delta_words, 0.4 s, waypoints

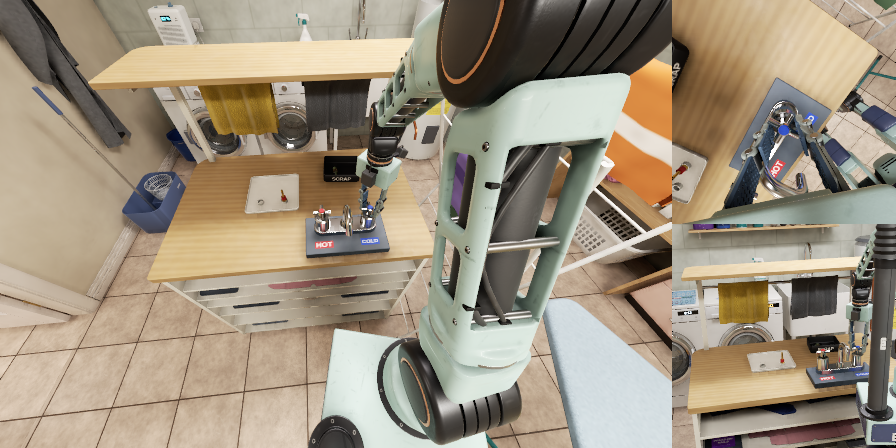R 106 522 459, 0 100 1, 77 1 -63, 37. Camera 644, 0 80 60, 100 0 0

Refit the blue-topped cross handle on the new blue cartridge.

R up 3 tipaway 0 close 9
